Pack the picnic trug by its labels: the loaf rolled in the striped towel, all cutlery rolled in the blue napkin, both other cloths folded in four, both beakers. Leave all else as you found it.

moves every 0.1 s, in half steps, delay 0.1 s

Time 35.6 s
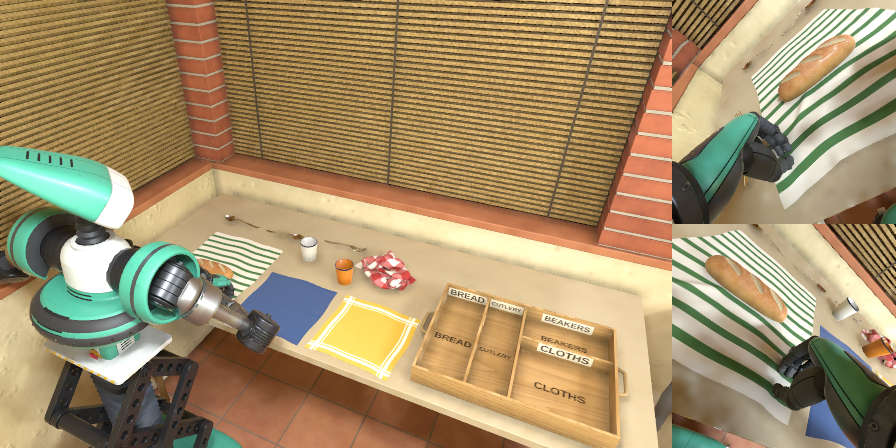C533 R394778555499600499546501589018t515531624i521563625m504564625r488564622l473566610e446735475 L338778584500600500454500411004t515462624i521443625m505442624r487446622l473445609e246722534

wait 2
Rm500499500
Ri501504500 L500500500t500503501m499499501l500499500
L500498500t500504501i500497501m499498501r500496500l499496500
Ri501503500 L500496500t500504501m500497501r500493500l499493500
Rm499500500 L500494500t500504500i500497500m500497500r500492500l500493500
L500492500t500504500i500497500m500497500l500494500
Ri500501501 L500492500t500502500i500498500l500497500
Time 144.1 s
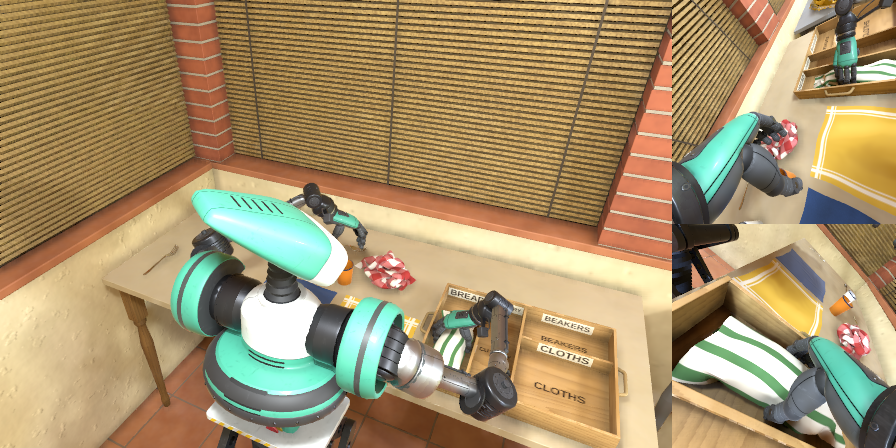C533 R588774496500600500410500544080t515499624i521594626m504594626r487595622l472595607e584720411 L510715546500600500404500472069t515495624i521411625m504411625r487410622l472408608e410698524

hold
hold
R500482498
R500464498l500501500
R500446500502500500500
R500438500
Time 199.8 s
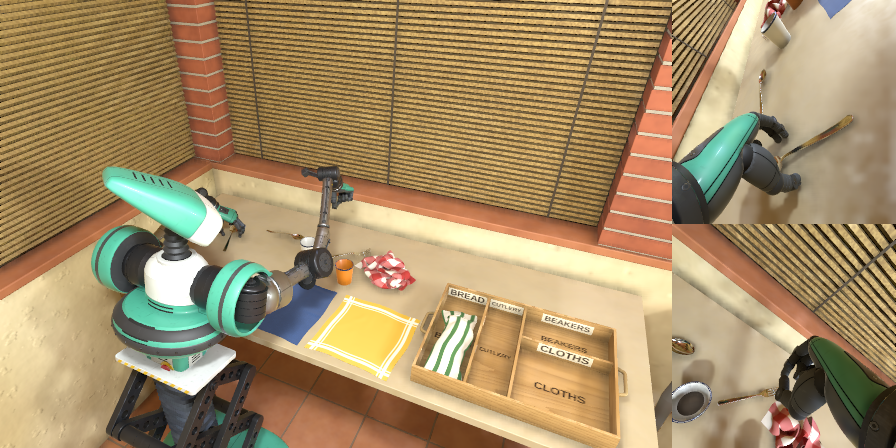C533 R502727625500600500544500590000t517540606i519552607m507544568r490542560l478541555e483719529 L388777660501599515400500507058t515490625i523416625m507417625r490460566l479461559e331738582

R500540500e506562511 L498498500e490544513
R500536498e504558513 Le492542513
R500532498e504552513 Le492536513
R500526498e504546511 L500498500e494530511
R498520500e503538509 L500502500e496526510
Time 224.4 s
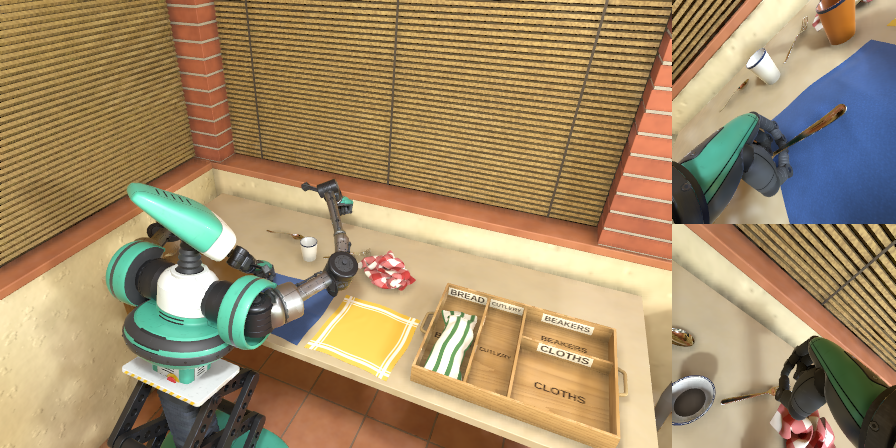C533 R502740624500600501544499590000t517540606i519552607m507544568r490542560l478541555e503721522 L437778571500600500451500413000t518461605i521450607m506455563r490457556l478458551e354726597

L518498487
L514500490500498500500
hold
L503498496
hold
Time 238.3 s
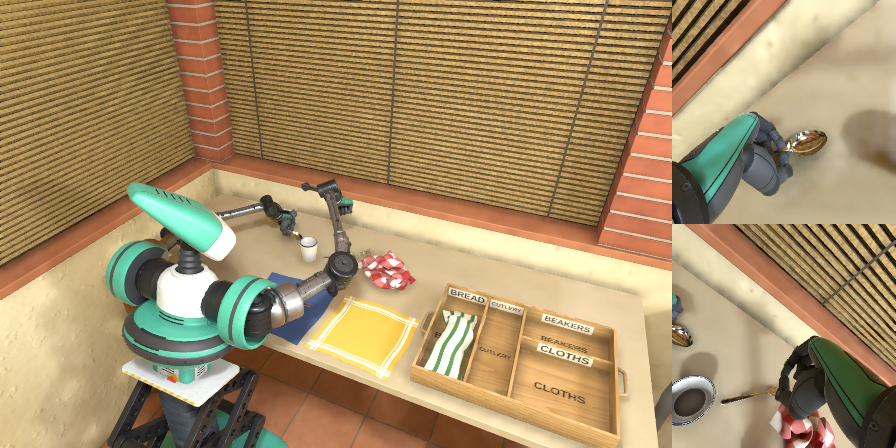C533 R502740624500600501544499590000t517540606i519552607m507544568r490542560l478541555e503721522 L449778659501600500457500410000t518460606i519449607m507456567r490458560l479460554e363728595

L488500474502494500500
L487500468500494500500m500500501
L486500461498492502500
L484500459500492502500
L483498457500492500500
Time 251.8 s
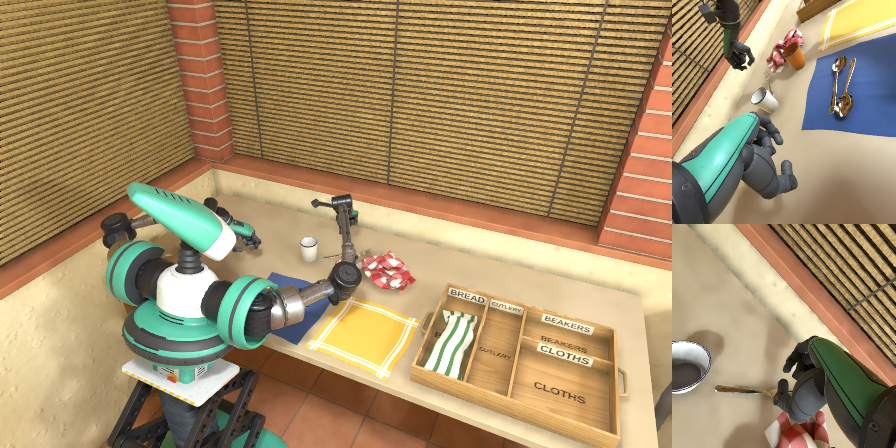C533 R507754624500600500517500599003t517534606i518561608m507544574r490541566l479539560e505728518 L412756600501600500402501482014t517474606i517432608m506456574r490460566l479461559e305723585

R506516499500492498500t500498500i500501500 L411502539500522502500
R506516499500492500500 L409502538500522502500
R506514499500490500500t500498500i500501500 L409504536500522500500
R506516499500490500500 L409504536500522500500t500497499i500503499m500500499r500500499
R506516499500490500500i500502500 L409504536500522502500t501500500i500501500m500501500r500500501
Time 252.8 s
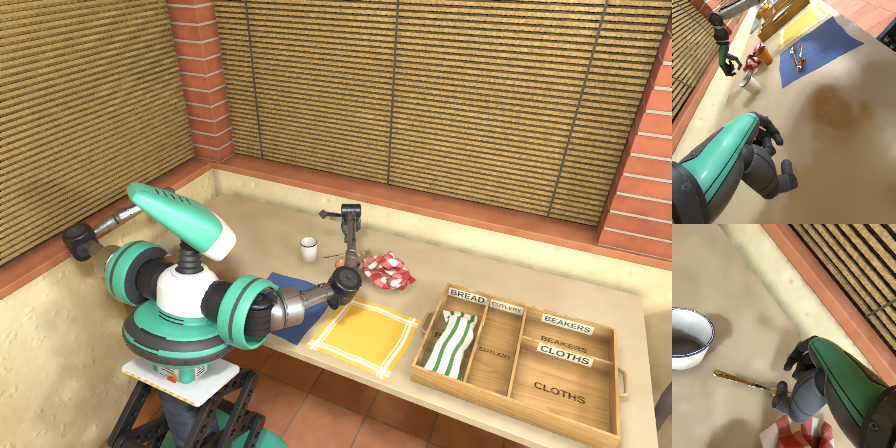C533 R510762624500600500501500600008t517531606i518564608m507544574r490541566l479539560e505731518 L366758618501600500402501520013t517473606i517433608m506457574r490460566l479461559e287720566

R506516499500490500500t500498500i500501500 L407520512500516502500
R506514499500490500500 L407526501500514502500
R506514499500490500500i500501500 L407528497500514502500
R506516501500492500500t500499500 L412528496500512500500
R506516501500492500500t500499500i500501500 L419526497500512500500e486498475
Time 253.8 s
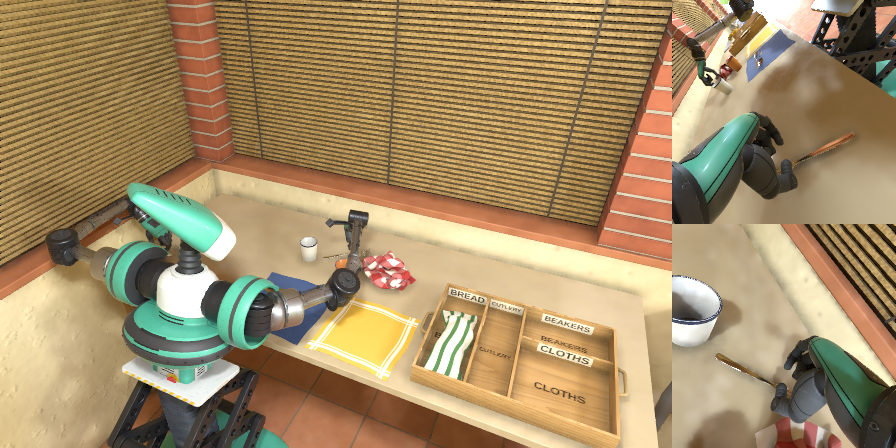C533 R513770624500600500487500599012t517528606i518566608m507544574r490541566l479539560e504734519 L326769618500600500408501540014t517473606i517433608m506456574r490460566l479461559e280717554

R500500500
hold
hold
R502514498 L504516499
R500530498502498498500 L507532497502500502500
R500540500 L507542497
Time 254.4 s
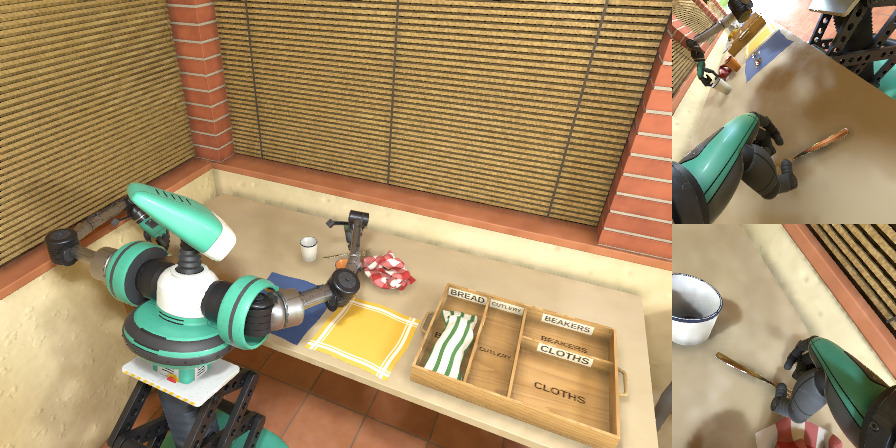C533 R513772624500600500487500599012t517528606i518566608m507544574r490541566l479539560e504736518 L325772618500600500409501541014t517473606i517433608m506456574r490460566l479461559e280717554

R500538500 L507540497
R500538500 L504538499
R500536498 L500536498
R500522500 L498524498
L500508500
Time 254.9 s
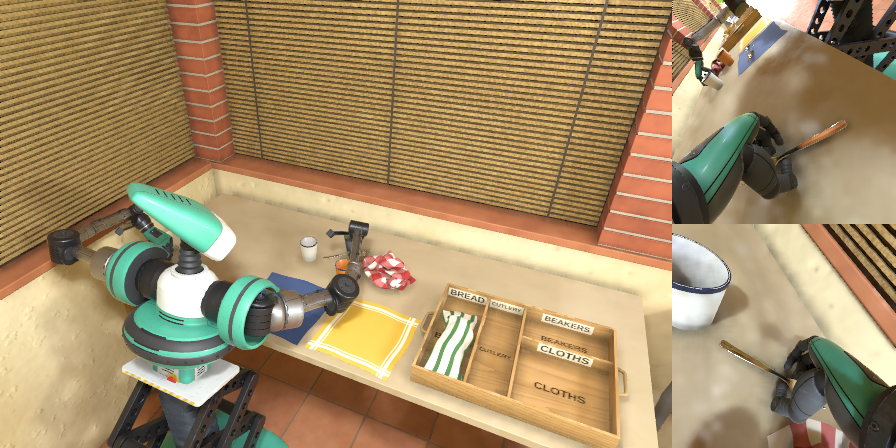C533 R513782624501600501486500599012t517528606i518566608m507544574r490541566l479539560e503740518 L326782618500600500409500541014t517473606i517433608m506456574r490460566l479461559e280717555

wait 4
L500500498
R500500498
R500502498 L500502500
L500502500
R500502500 L500502500
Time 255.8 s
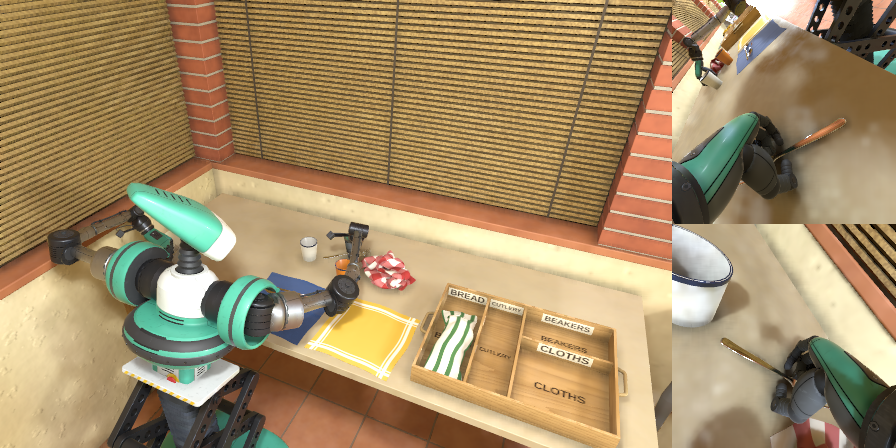C533 R513783623501600501486499599012t517528606i518566608m507544574r490541566l479539560e503740517 L326783618500600500409500541013t517473606i517433607m506456574r490460566l479461559e280717555

R500502500 L498504500
R500502500
R500502500 L500502500i500500501
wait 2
Rt500503500i500497500 Lt500498501i500502501
Rt500505500i500495500 L498502500t500496501i500504501
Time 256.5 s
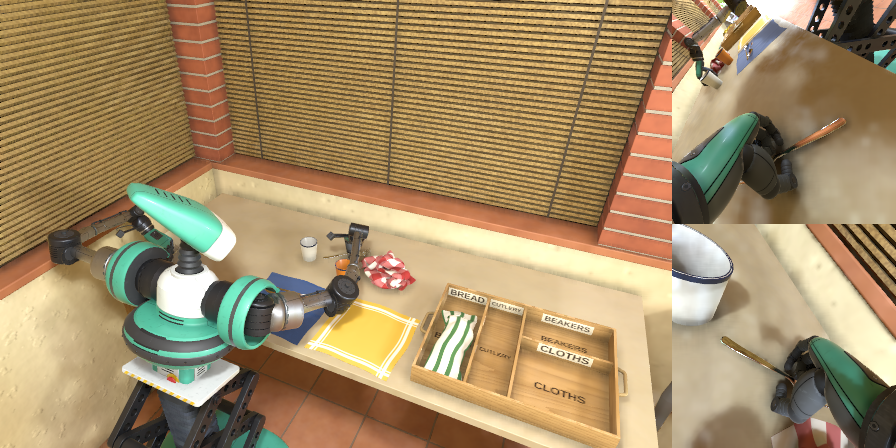C533 R513783624500600501486499599011t517528606i518566608m507544574r490541566l479539560e503740517 L326783618500600500409500541013t517473606i517434607m506456574r490460566l479461559e280717555

Lt500496500
Ri501495500 L498502500t500496500i500505501
Rt500502500i501495500 Li500505500
Ri500495500 Lt500498500
Rt500502500i500495500 Lt500498500i500505500
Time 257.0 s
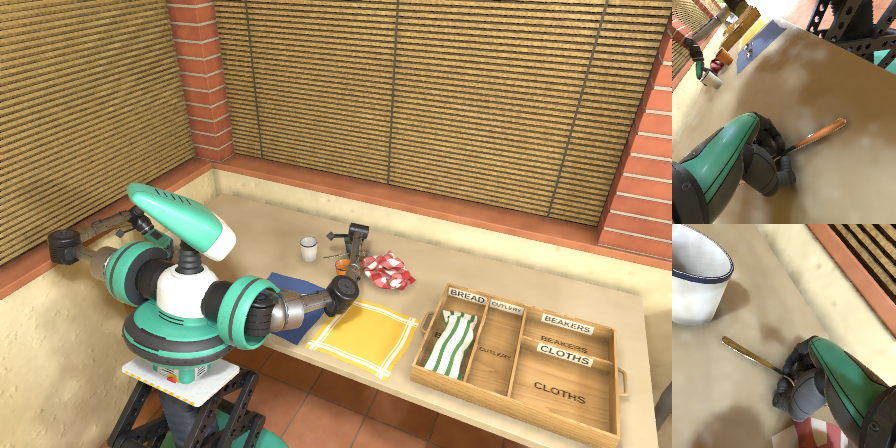C533 R513783623500600501486499599002t517533606i519557608m507544574r490541566l479539560e503740517 L326783618500600500409500541004t517468607i518441607m506456574r490460566l479461559e280717555

R500502502t500503500i500495500 Lt500497500i500505501
Rt500503500 Lt500497500
Rt500503500i500496500 Lt500497500i500505500
Rt500500499i500499499 Lt500497500i500505500
Rt501502498i501497498m500500497r500500497l500500498 Lt500501499i500501499
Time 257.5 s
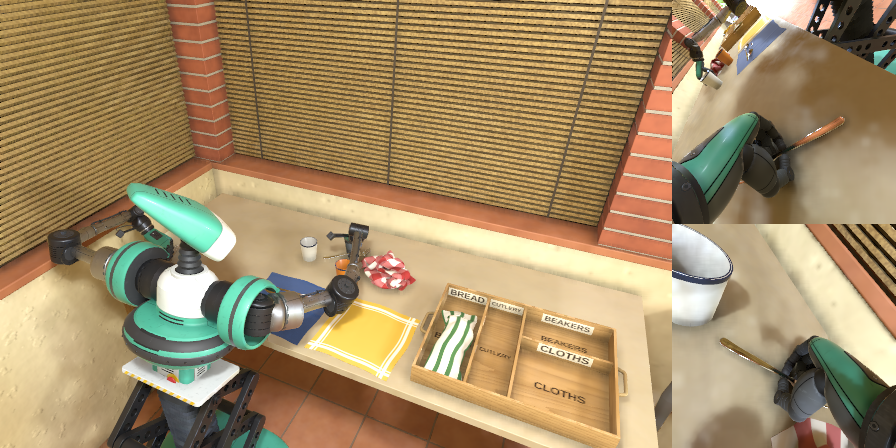C533 R513783624500600501486499599000t517536607i519554608m507544574r490541566l479539560e503740518 L326783618500600500409500541000t517465607i519445608m507456574r490460566l479461559e280717555

R500502498 Lt501498498i501502498m500500498r500499498l500500499
Rt501504499i501497499m500500497r500500497l501500497 L498502500t501497497i501503498m500500497r500500497l501500497
R498500500t500503499m500500497r500500497 Lm500500497
Rm500500497r500500497l501500498 Lt500497499m500500497r500500497
Rt500502499i500498499m500500497r500500497l500500498 L500500500i500503499m500500497r500500497l500500498
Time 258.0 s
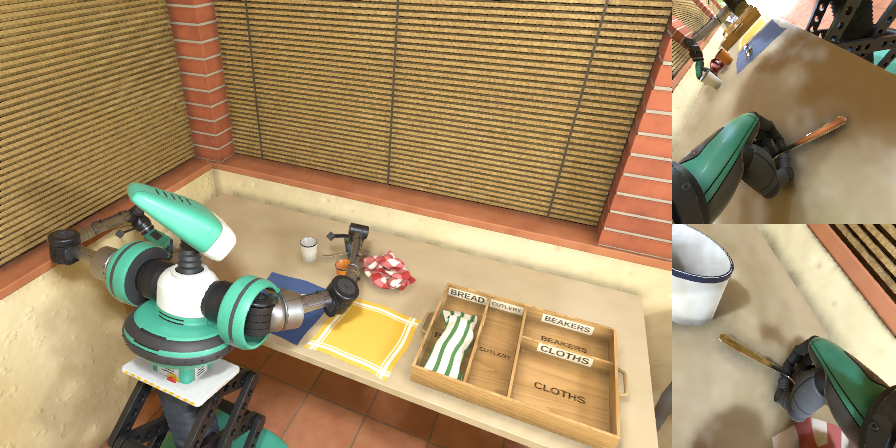C533 R513783624501600501486499599000t518538605i520551606m507544569r490540562l479539556e503740517 L326783618500600500409500541000t518463605i520447607m507456571r490460564l479461557e280717555

Ri500498500m500500497r500500497l500500498 Lt500498500i500502499m500500497l500500498
Rm500500497l500500498 Li500502500m500500497r500500497l500499498
R500498500i500498500r499501498l500501498 L500498500t500498500i500502500m500500497l500499498
R500494500t500503499i500498499m500501498 L500494500m500500497r500499498
R500488500l500501499 L500488500t500497499i500503499l500499499
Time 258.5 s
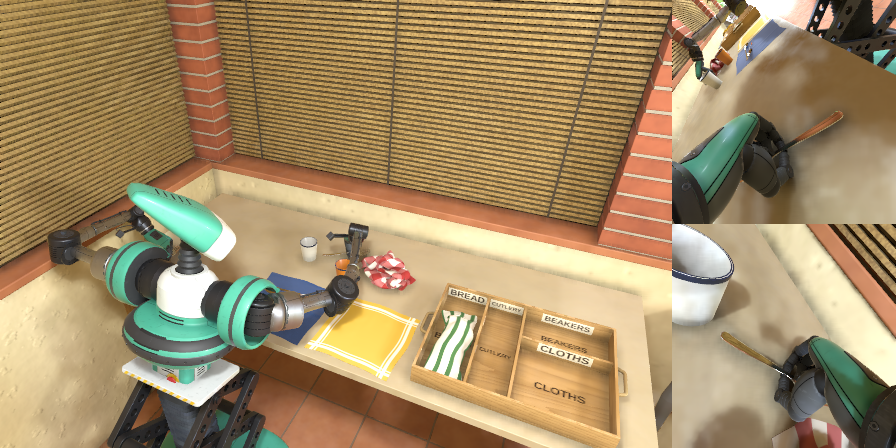C533 R513783624501600501486500599000t518538605i520550607m507544565r490541558l479540553e503740518 L326783618500600500409500541000t518462605i519449607m507456566r491460559l479460553e280717555

R500482500500500502500i500498499r500502499l500501499 L500486500r499499499l500499499
R500482498 L500486498r499499499
R500484498 L500486498t501497499
R500486500498502500500 L500486500r500499499
R500490500
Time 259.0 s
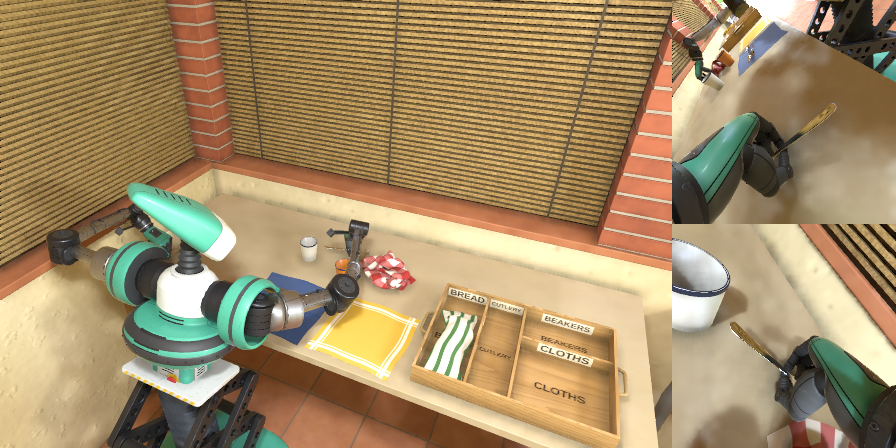C533 R513779624500600500486500599000t518539605i519550607m507545564r490543557l478541552e503738518 L326779618500600500409500541000t518461606i519450607m507456565r490458558l478459552e280717554

hold
hold
hold
R500500498500498500500 L502498498498498500500
R498500498500496500500 L506498499498496500500
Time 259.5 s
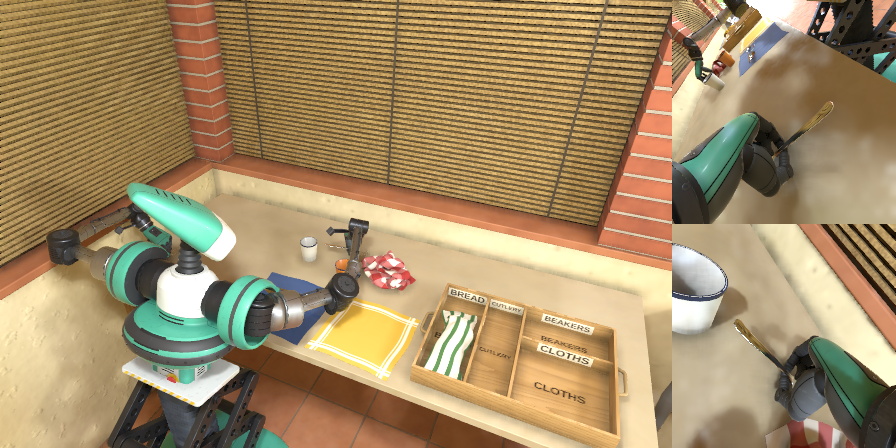C533 R513779624500600499486501599000t518539605i519550607m507545564r490543557l478541552e503738518 L326779618500600500409500541000t518461606i519450607m507456565r490458558l478459552e280717554

R495500495500494500500 L509500497500492500500
R495498495500494500500 L511500496500488500500
R495498495502494500500 L513500496500486500500
R493500495502492500500 L515500496500486500500
R493502493500492500500t500501500i500498500m500500501r500499501l500500501 L513500496500486500500
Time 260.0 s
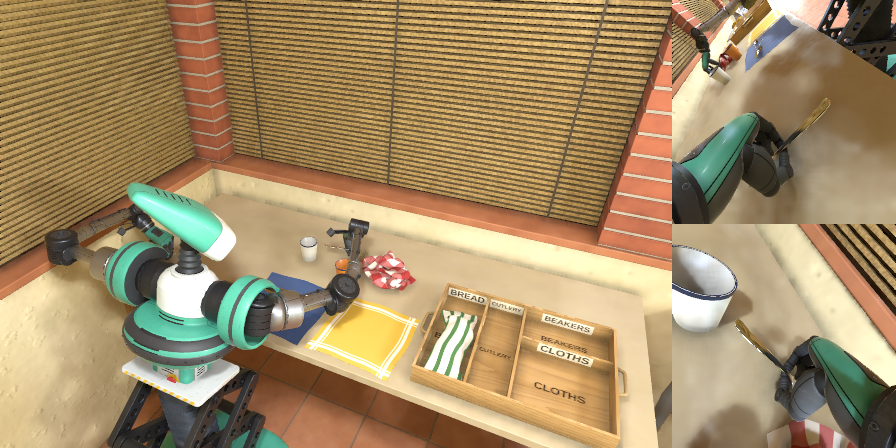C533 R511779622500600500480500598000t518539605i519550607m507545564r490543557l478541552e504739517 L329779617500600500405500531000t518461606i519450607m507456565r490458558l478459552e279716552

R491500493500492500500i500499500m500499502r500499502l501499502 L513500494500486498500
R491498493500492500500m500499503 L515500494500486498500t500497499
R493500493500490500500t500502499i500498499r500500502 L515498496500486500500
R493500495500492500500l500500501 L515498496500486500500
R493500495500492500500 L515500496500484500500
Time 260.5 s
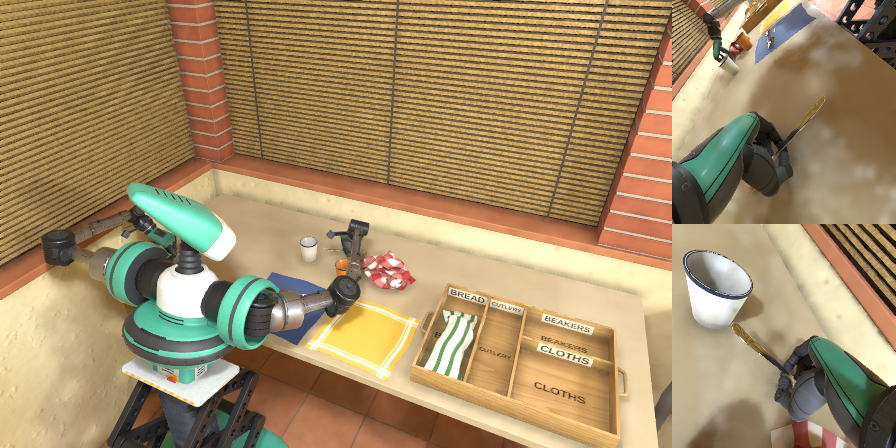C533 R510779621500600500473500596000t518538606i519550607m507544567r490542560l479540554e504739516 L333779616500600499402500520000t518461606i519450607m507456565r490458558l478459552e278715550

R493498495500492500500m500500501 L515500494500484500500i501503498
R493498493500492500500 L513500496500486500500
R491500493500492500500 L515500496500486498500
R493500493500492500500 L515500496500486498500t500497499
R493500493500492500500 L515500494500486500500
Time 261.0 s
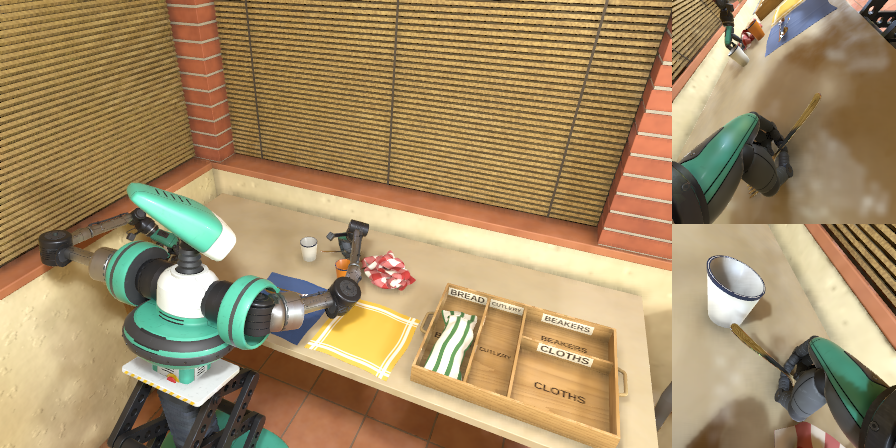C533 R508779619500600500467500594000t518538606i519550607m507544568r490542560l478540555e504740516 L337779615500600499400501506000t518461606i520450607m507456565r490458558l478459552e278714548

R493500493500492500500 L515498496500486500500
R493500493500492500500 L515498496500486500500
R493498495500490500500 L515500496502486500500
R493500495500490500500 L517500497502484500500
R491500494500492500500 L519498497500484500500
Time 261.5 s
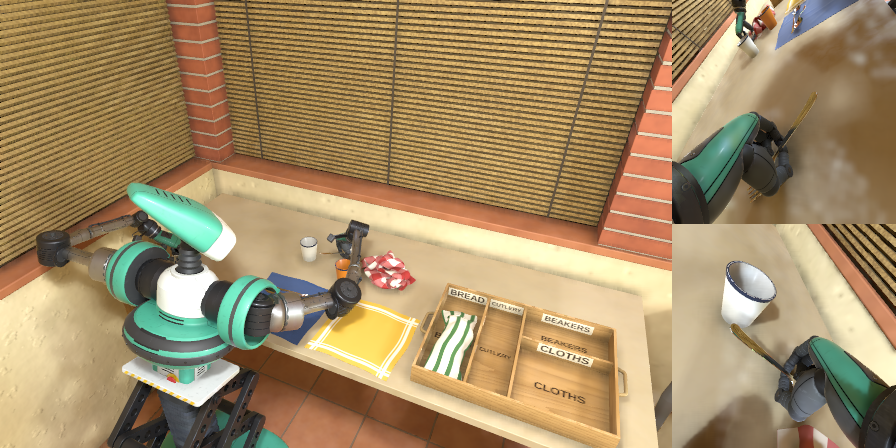C533 R506779618500600500458500591000t518538606i519550607m507544568r490542560l478540555e505741515 L341779614500600500400500492000t517461606i520450607m507456565r490458558l478459552e277712545

R493500493500492500500 L518498499500486500500
R493498493500492500500 L518500499500486498500
R493498493500492500500 L518500499500486498500
R491500494500492500500 L519500497500486500500
R491500494500492500500 L518498499500486500500
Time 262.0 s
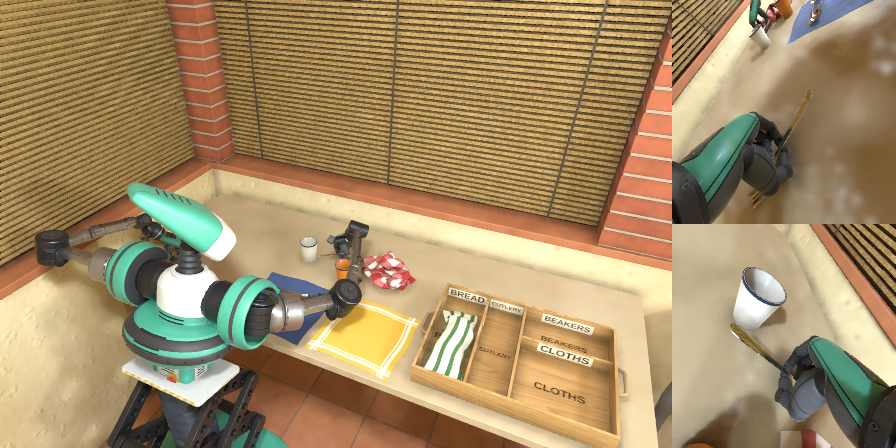C533 R504779616500600500452500588000t518538606i519550607m507544568r490542560l478540555e505741514 L346780614500600500402500479000t517461606i520450607m507456565r490458558l478459552e277711545

R491500493500492502500 L520498499500486500500
R491498491500492500500 L520500499500484500500
R489498490500492500500 L520500499500484500500
R489498490500492500500 L518498499500486500500
R489500490500492500500 L518498499500488500500
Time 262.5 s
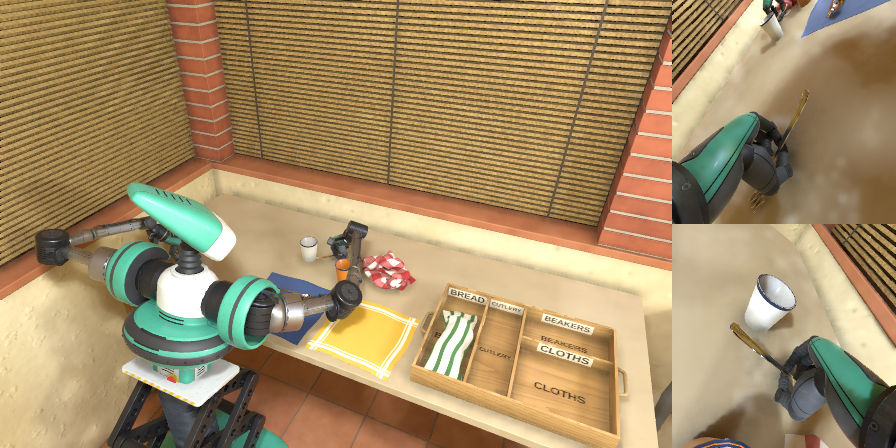C533 R501779614500600500446500584000t518538606i519550607m507544568r490542560l478540555e505742513 L351780614500600499406500467000t517461606i520450607m507456565r490458558l478459552e277711545

L512500500500492500500
R496500497
L500498500
hold
hold
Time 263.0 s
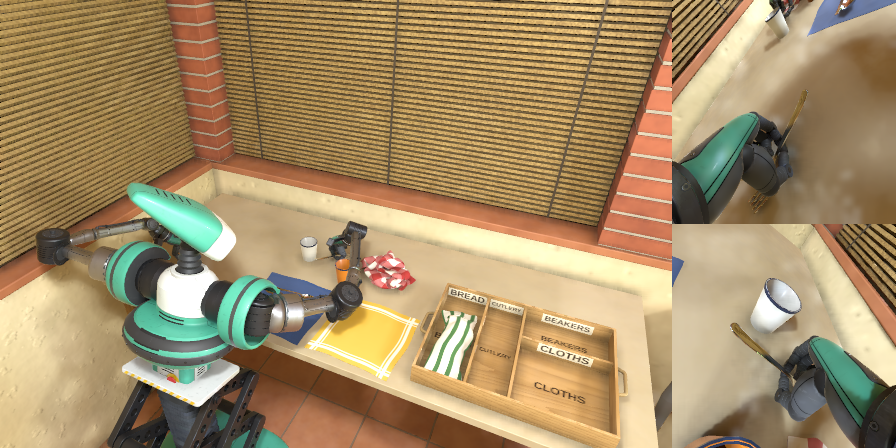C533 R500779613500600500444500583000t518538606i519550607m507544568r490542560l478540555e505742513 L353779614500600499407500462000t517461606i520450607m507456565r490458558l478459552e277711546

hold
R495500495500496500500 L508500501500492500500
R490500488498494500500 L516500501502486500500
R486500486498494500500 L522500499502484500500
R484498485500494500500 L522500499500486500500
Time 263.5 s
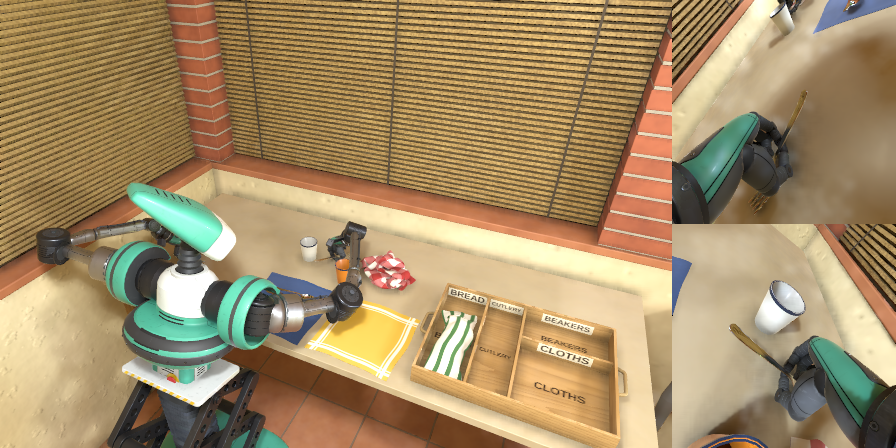C533 R498780611500600499441501581000t518538606i519550607m507544568r490542560l478540555e506743512 L356780614500600500411500455000t517461606i520450607m507456565r490458558l478459552e278710546

R482498485500494500500 L520500499500486500500
R482498485500494502500 L520498499500486500500
R482500485500494502500e508498487 L520498499500484500500
R482500483500494500500 L520500499500486500500
R482498483500494500500 L520500499500486500500
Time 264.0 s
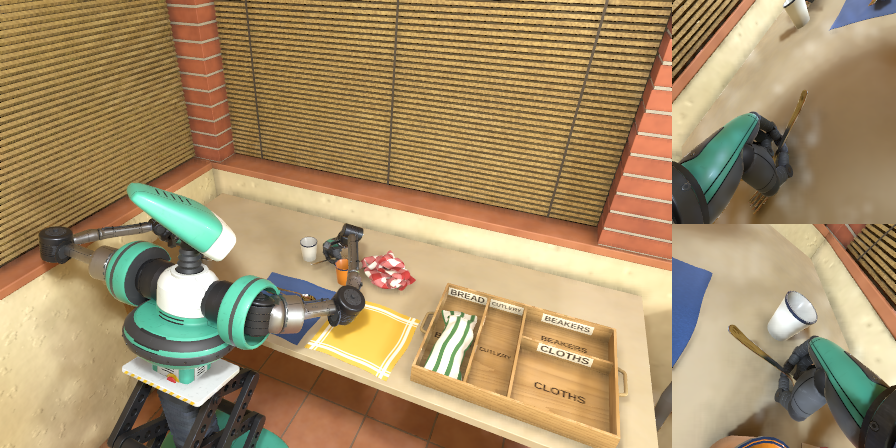C533 R494780607500600500437500578000t518538606i519550607m507544568r490542560l478540555e508743508 L361780614500600500417500444000t517461606i520450607m507456565r490458558l478459552e278711549

R482498483500494500500 L520498499500486500500
R482498483500494500500 L523498496500486500500
R482498483500494500500 L525498494502486500500
R485500481 L529500495502486500500
R485500481500498502500 L532500493500488500500
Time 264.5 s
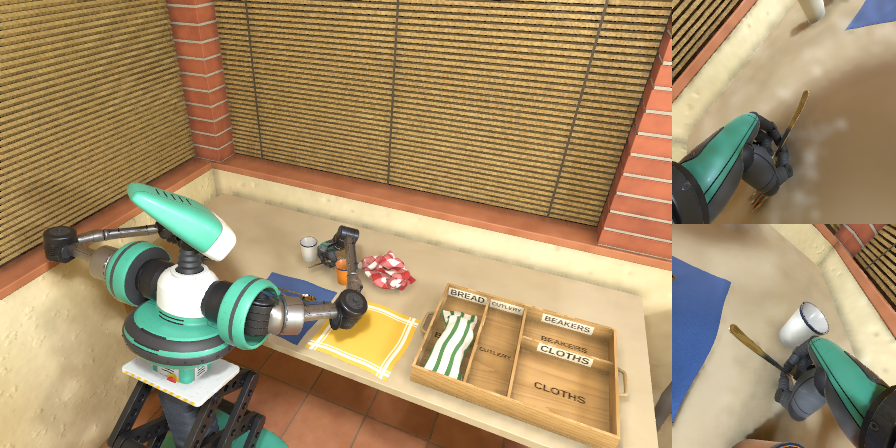C533 R489780603500600500433500575000t518538606i519550607m507544568r490542560l478540555e509744505 L367780614500600500425500434000t517461606i520450607m507456565r490458558l478459552e280713553

R484498483 L532498491500492500500
R484498483 L534498489500494500500
R485498481 L536500488500494500500
R486500484 L530500489500494500500
L517498495
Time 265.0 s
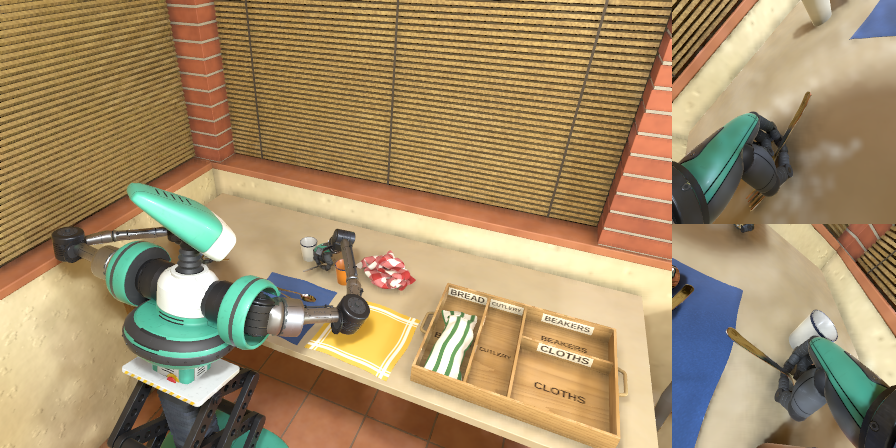C533 R486779599499600500433500574000t518538606i519550607m507544568r490542560l478540555e510745501 L376780611500600500429500429000t517461606i520450607m507456565r490458558l478459552e282717558

L504498499
hold
Lt501498499i500502499
R497498495 L504500499500498500500m500500501r500500501l500500501
R494498489 L511498496500496500500m500500502r500500502l500501502
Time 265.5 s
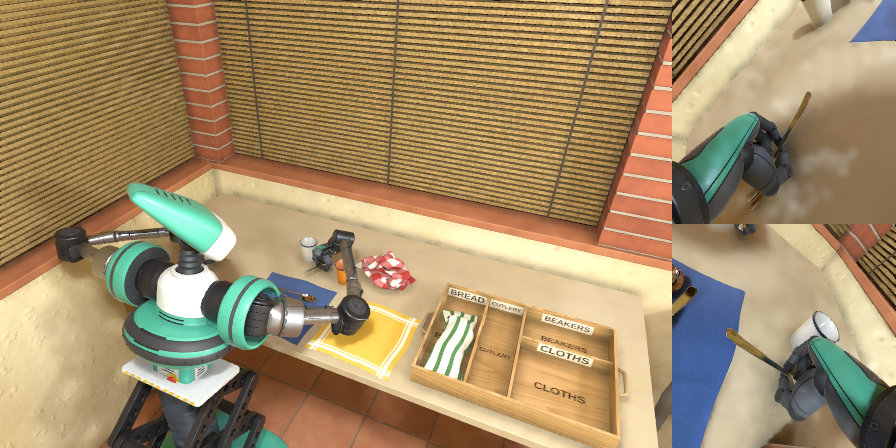C533 R485779598499600500433500574000t518538606i519550607m507544568r490542560l478540555e511745500 L377780611500600500430500428000t518461606i520450607m507456565r490458558l478459552e283719560

R491500482 L519498493500496500500t500499499i500501499
R487500478 L526498490500494500500m500500502r500501501
R484498475 L530500487500492500500r500501501l501500501
R480496473 L532500487500490500500
R480498471 L534500487500490500500
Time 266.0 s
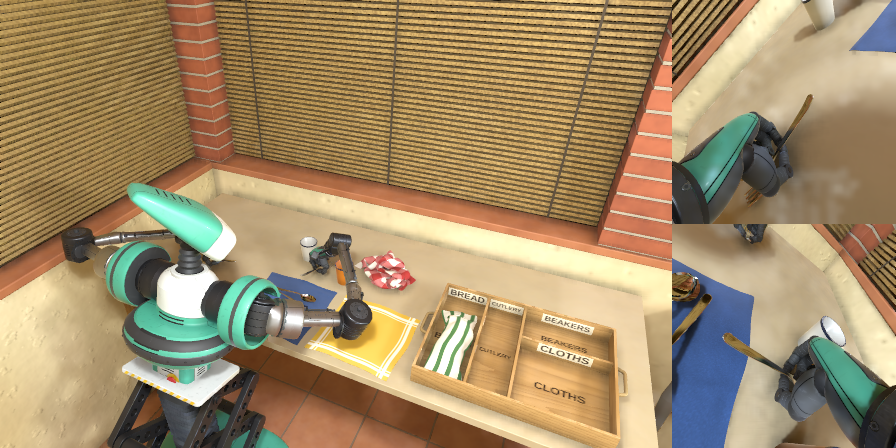C533 R482779592499600500433500574000t518538606i519550607m507544568r490542560l478540555e512745495 L384780608500600500435500424000t518461606i520449607m507456568r490459560l479460555e286723565

R481498469500500500500 L535500485500490500500
R481498469 L535500485500490500500
R481498469500502500500 L535500485500490500500
R483498469500506500500 L535498483500490500500
R485498469500510500500 L535498483500492500500t500498499i500502499
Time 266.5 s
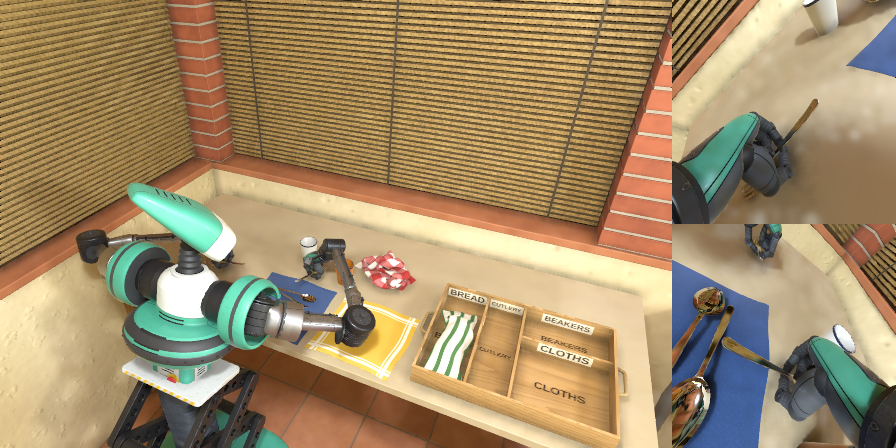C533 R477779585500600500434500575000t518538606i519550607m507544568r490542560l478540555e514745489 L392780605500600500442500419000t518461606i520449607m507456568r490459560l479460555e292729572

R485500469498510500500 L533500481
R487498470498512500500 L533500481
R487498470500512500500 L533500481
R487500470500512500500 L531500481
R487500470500512500500 L529500480
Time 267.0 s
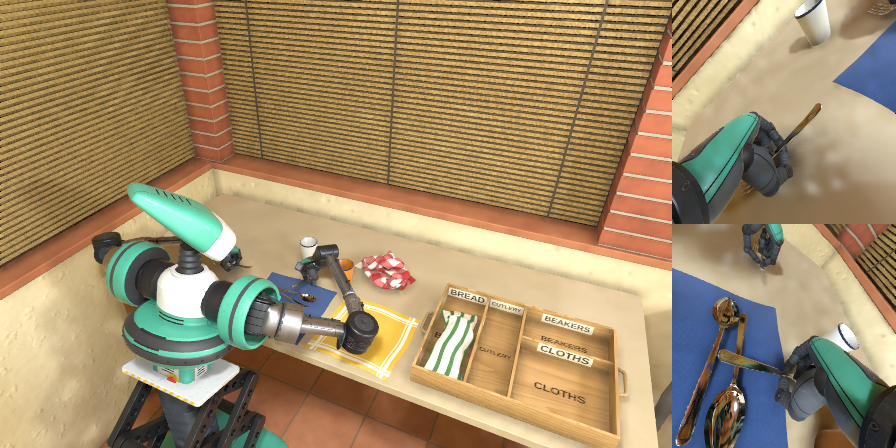C533 R474779577500600500442500582000t518538606i519550607m507544568r490542560l478540555e516743481 L401780601500600500444500417000t517461606i519449607m507456568r490459560l479460555e300736579

R488498472500512500500 L529500480
R490498476500510500500 L525498484
R489498478500508502500 L521498485e526506514
R493500483500506502500 L516500490
R496500487500504500500 L513500492
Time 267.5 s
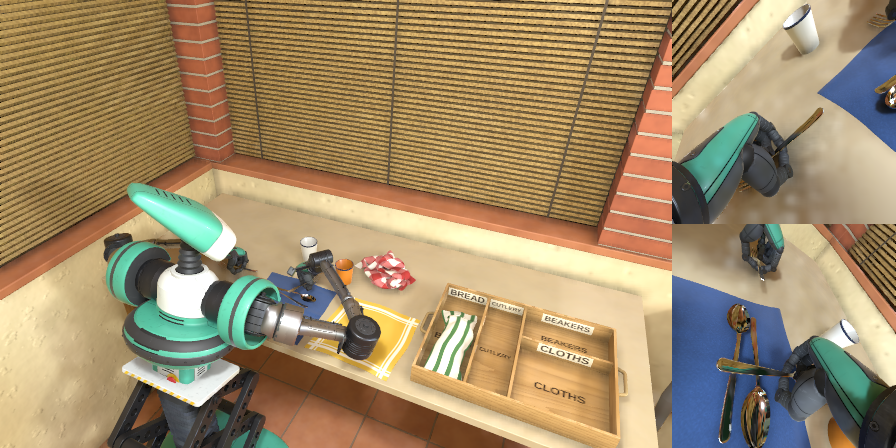C533 R471779570500600500450500587000t518538606i519550607m507544568r490542560l478540555e517741474 L408780596500600500444500417000t517461606i519449607m507456568r490459560l479460555e308740583

R497498493
L502498498
hold
hold
R496500497500506500500
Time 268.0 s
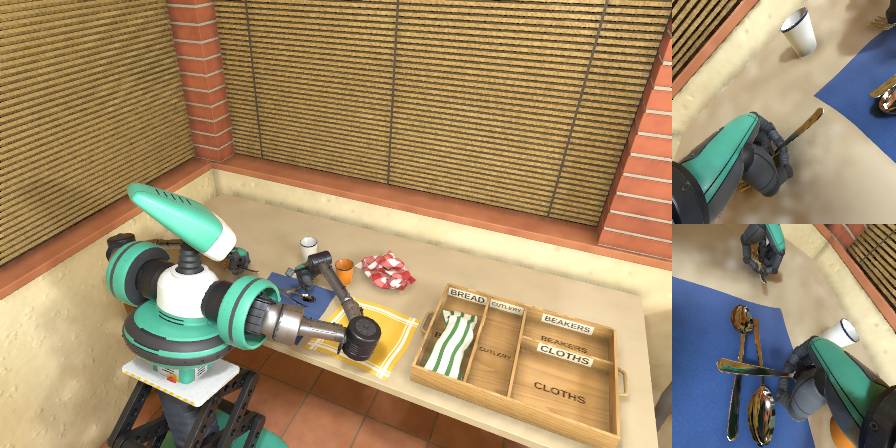C533 R470779569500600500451500587000t518538606i519550607m507544568r490542560l478540555e517740472 L409780596500600500444500417000t517461606i519449607m507456568r490459560l479460555e310741584

R495500493500510500500
R492498489500514500500
R490498486500518500500
R488498486500522500500
R488498488500522500500
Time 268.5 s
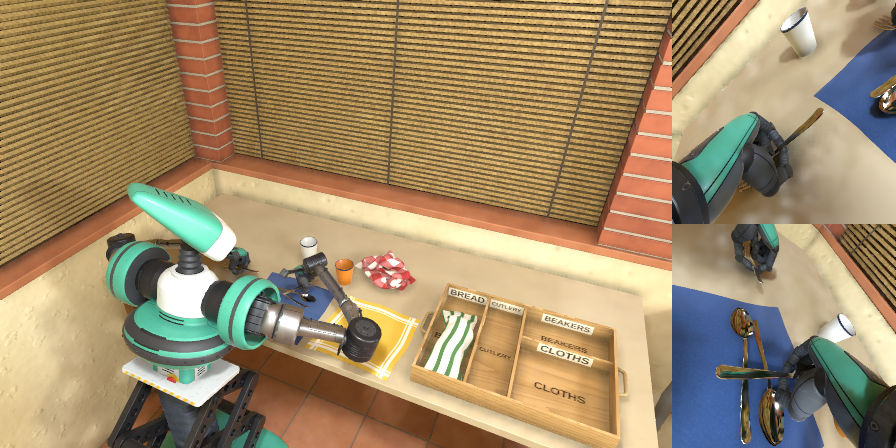C533 R468779566500600500464500593000t518538606i519550607m507544568r490542560l478540555e517739470 L409780596500600500444500417000t517461606i519449607m507456568r490459560l479460555e310741584

R491498494500524500500e502494500
R494498499500524500500
R498498502500524500500
R498500502500524500500
R498500502500524500500
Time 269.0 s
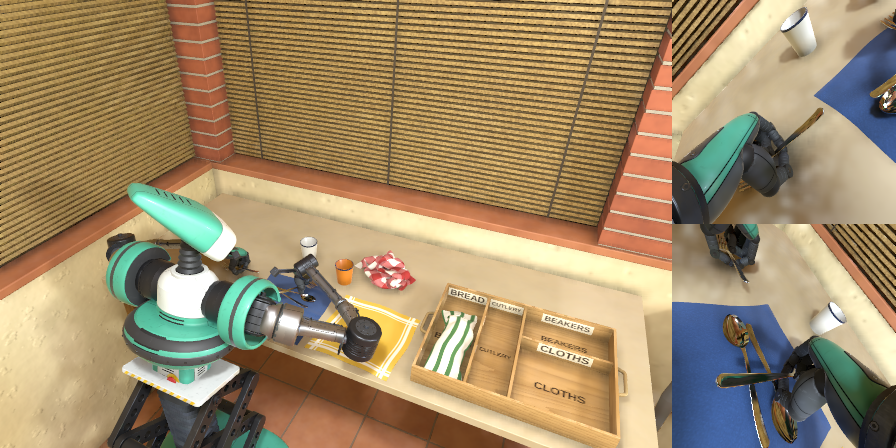C533 R467778566500600500485500599000t518538606i519550607m507544568r490542560l478540555e517739470 L409780596500600500444500417000t517461606i519449607m507456568r490459560l479460555e310741584

R496500501500524500500
R496500501500524500500
R496500501498524498500
R496498501498524498500
R496498501500524500500
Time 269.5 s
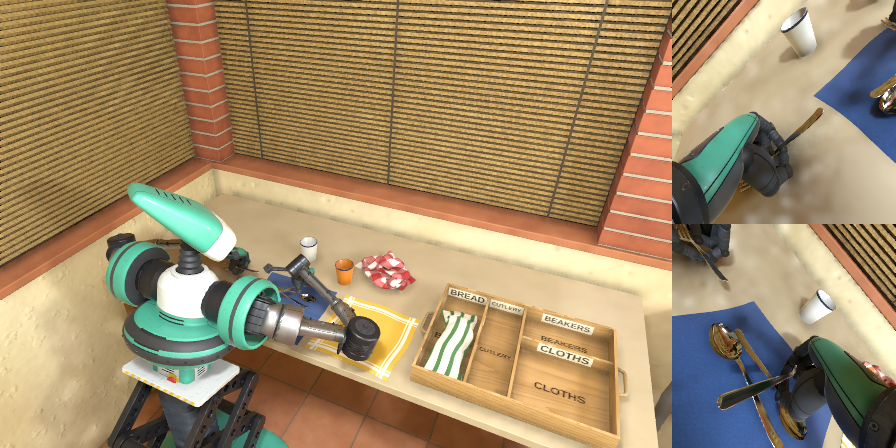C533 R466778566500600500507500600000t518538606i519550607m507544568r490542560l478540555e516743475 L409780596500600500444500417000t517461606i519449607m507456568r490459560l479460555e310741584

R498498502500524500500
R498500502500524500500
R498500502500524500500
R496500501500524500500
R496498501500524500500
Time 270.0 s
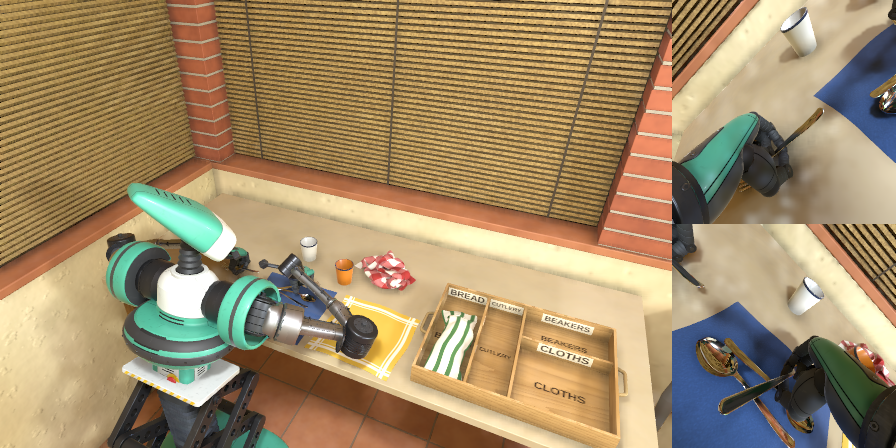C533 R465778567500600500527500596000t518538606i519550607m507544568r490542560l478540555e515746479 L409780596500600500444500417000t517461606i519449607m507456568r490459560l479460555e310741584

R496498501500524500500
R498500502500524498500
R498500502500524498500
R498500502500524500500
R498500500500524500500
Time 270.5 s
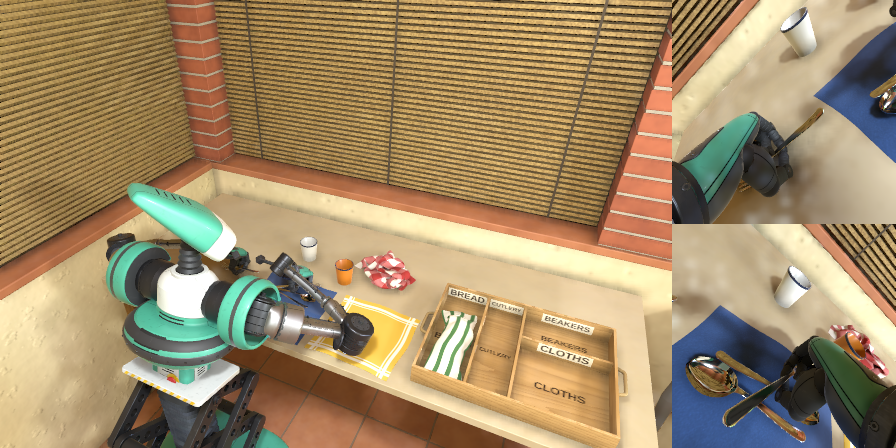C533 R465778567500600500549500587000t518538606i519550607m507544568r490542560l478540555e512751487 L409780596500600500444500417000t517461606i519449607m507456568r490459560l479460555e310741584

R498500500498524500500
R496500501498524500500
R496498501500524500500
R498498502500524500500
R500500502500524500500e488504524
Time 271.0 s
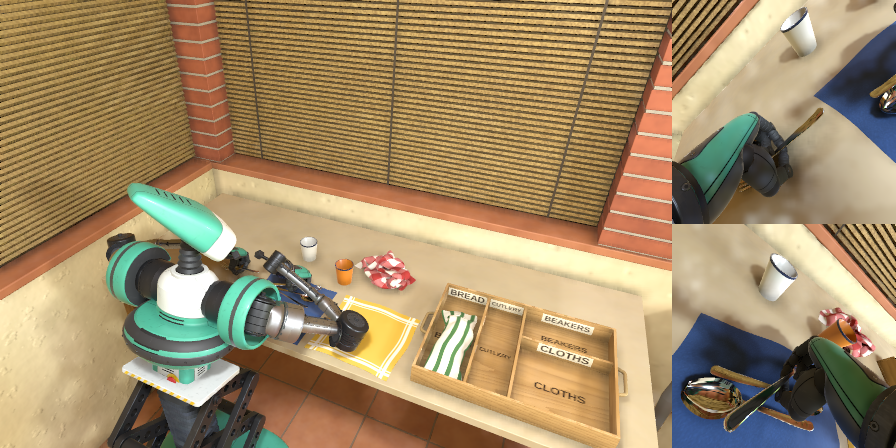C533 R464778568500600500567500574000t518538606i519550607m507544568r490542560l478540555e508755494 L409780596500600500444500417000t517461606i519449607m507456568r490459560l479460555e310741584

R498500500500522500500
R498498500500518500500e495496521
R498500500500514500500e501488520
R498500502500510500500e505480517
R500498502500508500500e506478513
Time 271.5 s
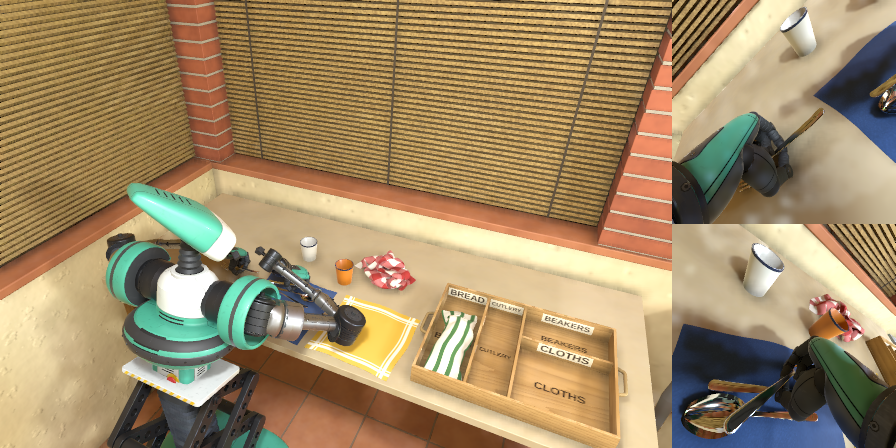C533 R464779568500600500577500563000t518538606i519550607m507544568r490542560l478540555e507754498 L409780596500600500444500417000t517461606i519449607m507456568r490459560l479460555e310741584

R500498500e505484509
Re501494504
hold
hold
R498498500500506500500e505482509
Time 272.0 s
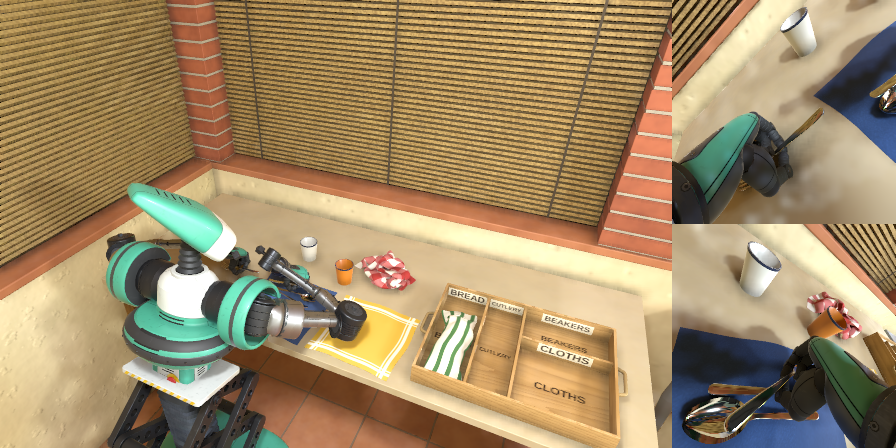C533 R464778568500600500579500561000t518538606i519550607m507544568r490542560l478540555e508751500 L409780596500600500444500417000t517461606i519449607m507456568r490459560l479460555e310741584

R498498500500512500500e507462517
R500498502500518500500e510448524
R500500502500522500500e508446528
R500500502500522500500e505448529
R500498500500522500500e502450527
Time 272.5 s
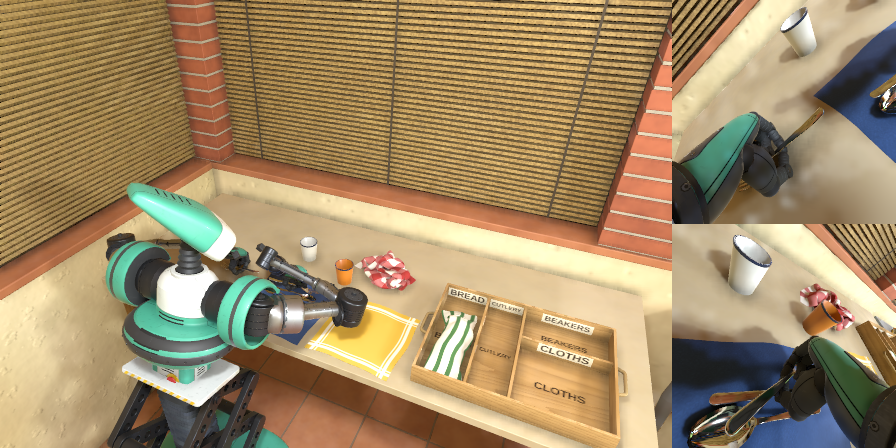C533 R463779568500600500588499548000t518538606i519550607m507544568r490542560l478540555e510739506 L409780596500600500444500417000t517461606i519449607m507456568r490459560l479460555e310741584

R500498500500522502500t500503499e498454526
R500498502500522502500t500502499e496456526
R500500502498522500500e494462525
R500498502498522500500e492466523
R500498500500518500500e493474517
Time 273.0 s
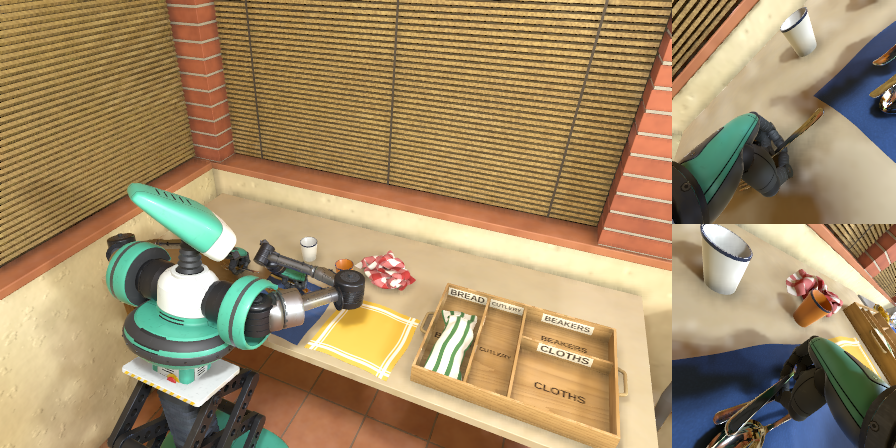C533 R464779569500600500596500529000t517539606i519550607m507544568r490542560l478540555e509728513 L409780596500600500444500417000t517461606i519449607m507456568r490459560l479460555e310741584

R500498500500512500500
R500498500500506500500e497490506
hold
hold
hold
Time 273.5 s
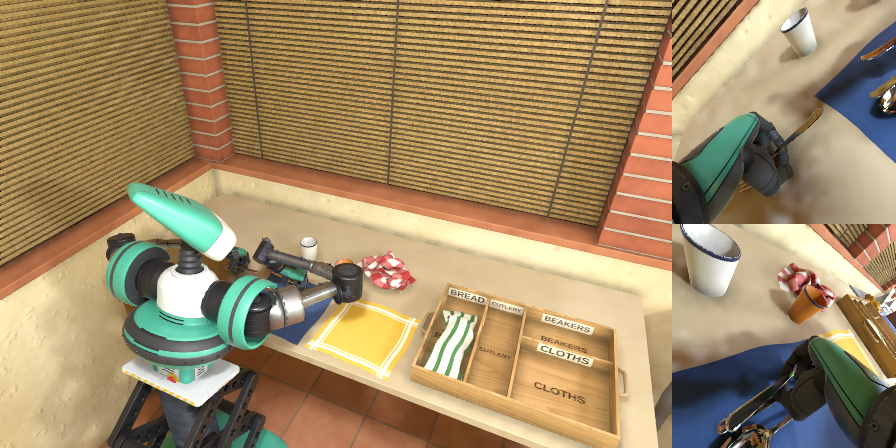C533 R464778569500600500597500524000t517539606i519550607m507544568r490542560l478540555e508726514 L409780596500600500444500417000t517461606i519449607m507456568r490459560l479460555e310741584

hold
R498500500500490500500e505486495
R498500498500480500500e508470489
R500500498500472500500e511462481
R500502498500468500500t500503499e514464476
